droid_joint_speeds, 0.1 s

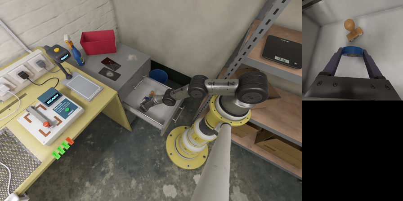R joints -24 116 20 15 -74 46 -9, 512 46 35, 44 -56 -70, -89 -21 -39, 60. Camera 49 453 1044, 37 -36 -86, -69 -72 0

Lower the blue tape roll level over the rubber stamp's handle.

[0.04, -0.52, 0.55, 0.11, -0.10, -0.14, 0.29, 0.38]
